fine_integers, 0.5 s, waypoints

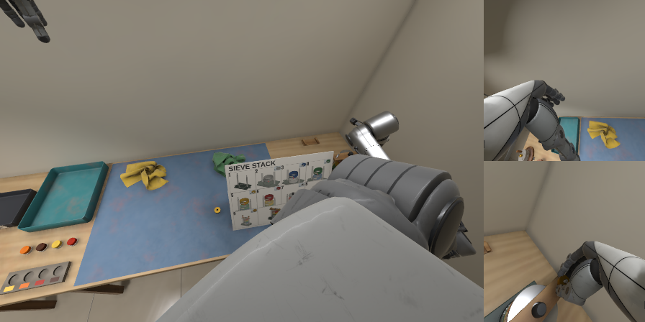R 125 -817 182, 0 0 -100, -18 -98 0, 17, tips 16 35 134, 25 65 135, 6 71 136, -11 64 132. L 694 -61 669, 0 0 -100, -100 0 0, 104, tips 9 10 133, 25 -112 135, 6 -113 135, -11 -113 131. Base. Head -43 52. Camera 111 -55 782, 45 -43 -79, -69 -73 0
12496,-81725,18211,-31251,2900,-44,1722,1601,3473,13353,2533,6489,13463,639,7142,13571,-1141,6387,13151,69366,-6104,66875,22212,-22203,-61,10370,877,991,13309,2488,-11243,13486,650,-11258,13531,-1133,-11320,13130,0,0,0,-7576,9002

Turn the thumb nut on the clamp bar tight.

12165,-81799,18254,-29848,9718,18,0,1769,6264,12261,2277,5383,12995,601,5764,13036,-1142,6381,13153,69209,-6153,66976,22216,-22213,-30,10370,877,991,13309,2488,-11243,13485,650,-11258,13531,-1133,-11320,13130,-3,2,1,-7573,9003
